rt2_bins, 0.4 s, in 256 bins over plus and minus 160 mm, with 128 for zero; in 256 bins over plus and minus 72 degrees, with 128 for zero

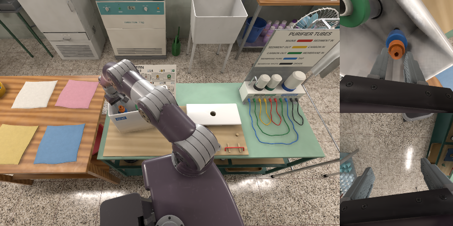R 292 -306 487, 0 0 -100, 0 100 0, 94. L -207 641 236, -1 1 -100, -86 -51 0, 34. Base. Head 76 60. Camera -45 68 1035, 12 49 -86, 97 -24 0

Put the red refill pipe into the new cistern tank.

0 128 128 128 128 128 128 0 184 101 164 127 124 103 164 128 128 128 128 128
